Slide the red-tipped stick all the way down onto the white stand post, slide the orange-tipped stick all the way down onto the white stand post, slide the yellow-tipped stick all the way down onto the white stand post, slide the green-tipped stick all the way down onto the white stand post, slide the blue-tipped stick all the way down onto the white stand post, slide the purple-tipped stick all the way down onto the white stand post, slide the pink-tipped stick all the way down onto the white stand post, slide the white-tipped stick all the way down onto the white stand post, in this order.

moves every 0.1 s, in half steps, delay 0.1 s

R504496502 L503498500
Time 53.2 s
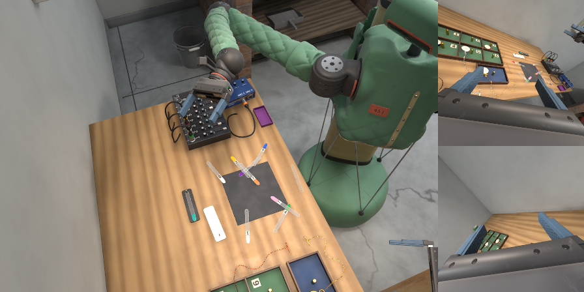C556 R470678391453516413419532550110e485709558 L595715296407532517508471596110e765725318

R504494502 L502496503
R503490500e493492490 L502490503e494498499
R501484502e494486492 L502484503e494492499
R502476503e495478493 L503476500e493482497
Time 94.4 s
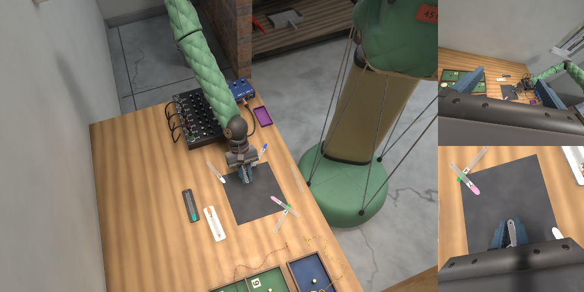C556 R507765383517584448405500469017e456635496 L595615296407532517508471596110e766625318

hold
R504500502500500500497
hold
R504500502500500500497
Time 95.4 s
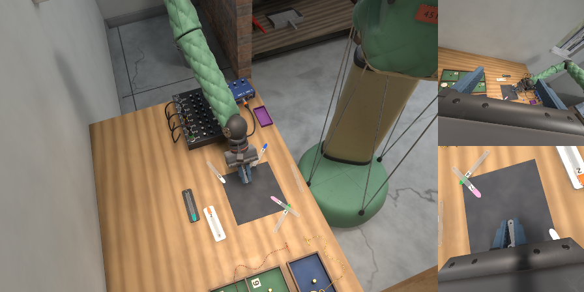C556 R507761382517584448405500469012e456633496 L595615296407532517508471596110e766625318

R468446434500494500500
R457476411500492500500
R449498397500492500500e496554442
R446502396498494501500
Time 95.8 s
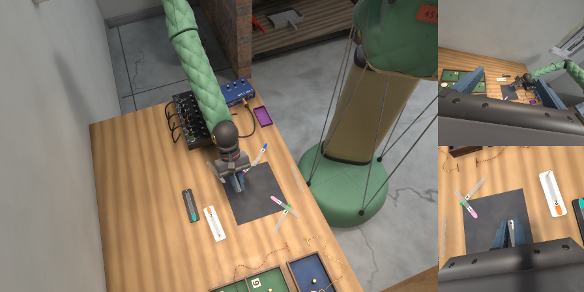C556 R499753366519584449406501465012e455633494 L595615296407532517508471596110e766625318

R445500394498494501500
R454502407501494502500
R469500436
R479498456498498501500
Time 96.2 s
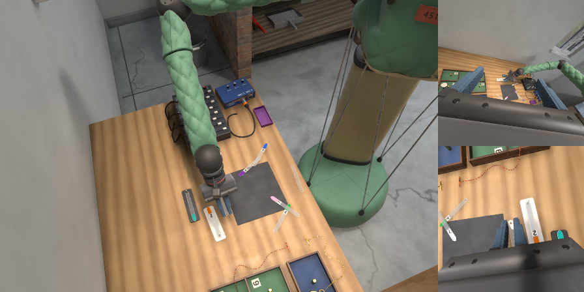C556 R488754346521584450408500461012e455643482 L595615295407532517508471595110e766625318

R491496480 L503496505
L502496503
hold
hold
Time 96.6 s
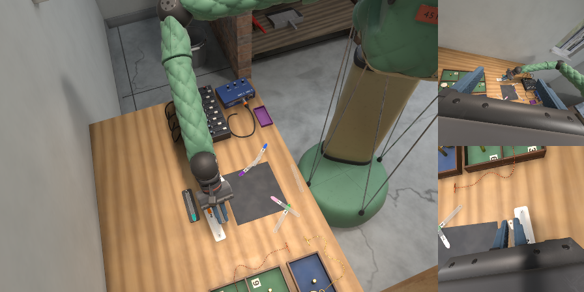C556 R486754341522584450408500461012e455646479 L595615296407532517508471596110e766624318

R492498479
R484500460
R482506457
R486512470501502502500 L504498502
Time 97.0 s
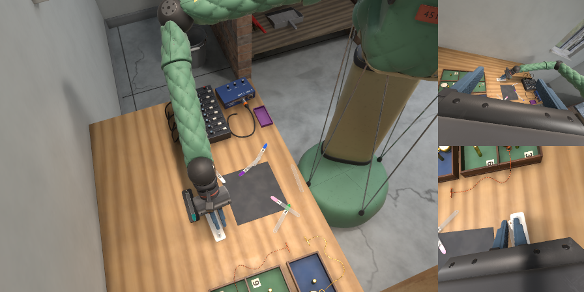C556 R484754337522584450408500460012e456648475 L595615296407532517508471596110e766625318

R495512486
R499508498 L505496504
R502504503
R504504502
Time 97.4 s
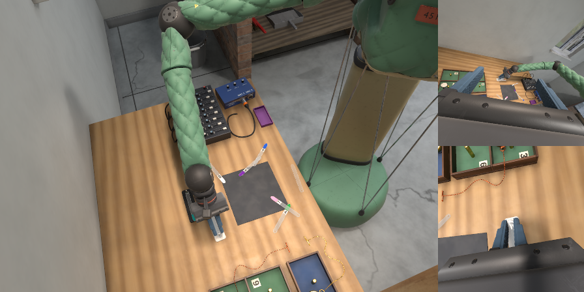C556 R482757333521584450408500461012e456651472 L595615296407532517508471596110e766625318

hold
hold
hold
hold
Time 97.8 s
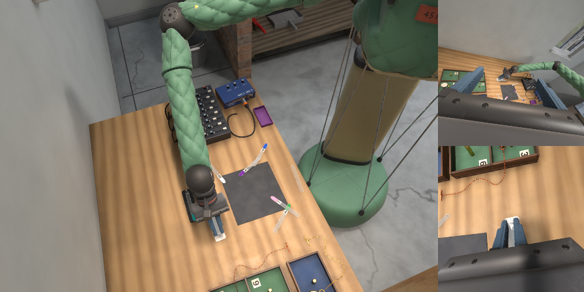C556 R482758333521584450408500461012e457652472 L595615296407532517508471596110e766625318

R501500502
R504502502
R504502502
R503502500
